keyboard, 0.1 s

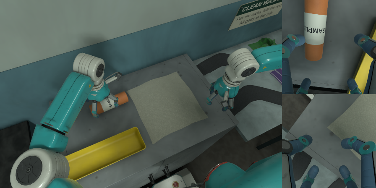R 317 647 360, 1 100 -4, -38 4 92, 64, tips 0 -43 123, 35 0 123, 0 34 123, -34 0 123. L -142 641 341, 0 100 -1, 98 0 -19, 101, tips 0 58 123, 57 0 123, 0 -57 123, -57 0 123. Camera 771, 1 86 51, 100 -2 0

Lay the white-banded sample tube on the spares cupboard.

R> f2 q1 x14 thumb 0 5 0 index -2 0 0 middle 0 -4 0 ring 4 0 0 L> d5 f4 w15 e2 z3
